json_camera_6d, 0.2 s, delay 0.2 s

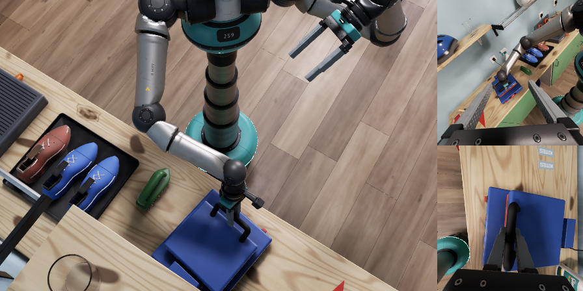R 45 227 1317, 2 68 74, -64 57 -51, 18. L 198 -192 1022, -70 62 36, -31 -72 62, 80. Camera 2329, 0 -37 -93
{"right": {"position": [0.045, 0.227, 1.317], "rotation": [0.765, 0.461, -0.449, -0.643, 0.574, -0.507], "gripper": 0.018}, "left": {"position": [0.198, -0.192, 1.022], "rotation": [-0.646, -0.319, -0.694, -0.313, -0.719, 0.621], "gripper": 0.080}}

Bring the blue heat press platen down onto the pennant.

{"right": {"position": [0.045, 0.227, 1.318], "rotation": [0.765, 0.465, -0.445, -0.643, 0.578, -0.502], "gripper": 0.044}, "left": {"position": [0.199, -0.191, 1.022], "rotation": [-0.646, -0.318, -0.694, -0.313, -0.719, 0.620], "gripper": 0.080}}
